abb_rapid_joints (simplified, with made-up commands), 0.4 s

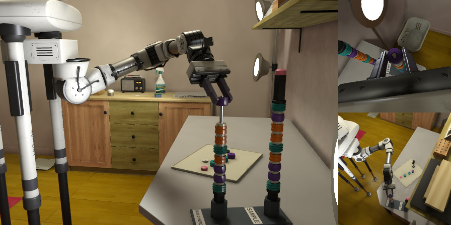R joints -35 108 78 108 79 48 -14, 729 -319 355, 31 -68 -67, -91 -42 1, 34. Torso joints 672. Base. Camera 583 -1172 499, 0 98 -21, 100 -1 -1
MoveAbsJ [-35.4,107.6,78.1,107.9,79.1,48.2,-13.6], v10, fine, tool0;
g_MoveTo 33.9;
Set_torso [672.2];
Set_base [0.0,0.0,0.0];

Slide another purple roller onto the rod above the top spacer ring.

MoveAbsJ [-35.7,105.4,82.6,110.6,84.1,44.4,-15.8], v150, fine, tool0;
g_MoveTo 23.9;
Set_base [0.0,0.1,0.0];
